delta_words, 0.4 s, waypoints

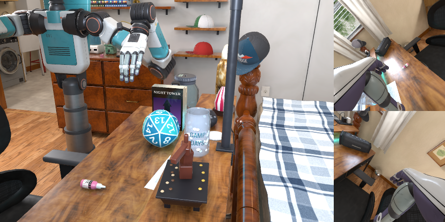R -597 141 794, 0 100 0, -25 0 -97, 93, tips 15 -10 122, 21 103 119, 4 105 123, -13 105 119, -28 101 98. L -123 208 922, 0 100 0, 25 0 97, 93, tips 15 10 122, 21 -103 119, 4 -105 123, -13 -106 119, -28 -102 98. Camera 515, 0 34 94, 100 0 0

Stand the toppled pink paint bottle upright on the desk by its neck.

R up 25 away 1 tipaway 0 L down 1 away 1
